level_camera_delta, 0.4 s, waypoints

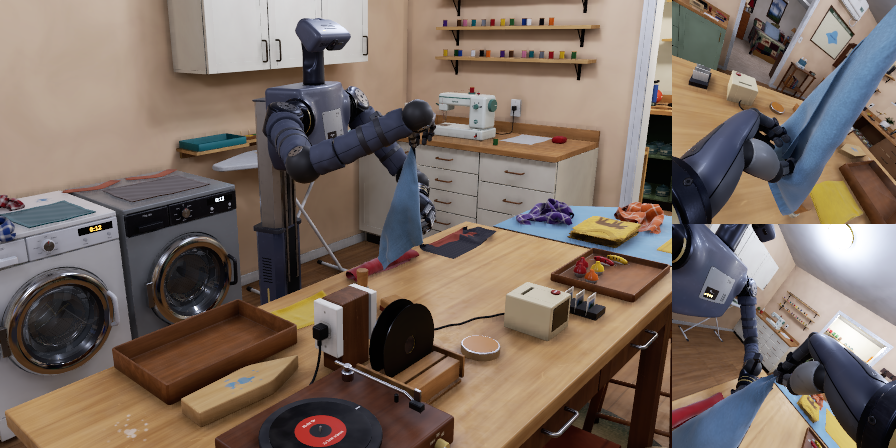R 204 307 1696, 9 82 57, 13 -58 81, 0, tips 13 42 124, 21 47 125, 6 50 127, -13 47 122, -28 49 109. L 194 538 1717, -64 38 -67, -73 0 69, 26, tips 15 -27 124, 21 -67 125, 4 -68 125, -13 -68 121, -27 -70 109. Base. Camera 734, -1 30 95, 100 2 0

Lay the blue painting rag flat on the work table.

R501500499500501500500t507535481i497482491m499488494r500500500l500500500 L499500501500500500489t500494500i500507500m500505500r500506500l500506500 B500500500
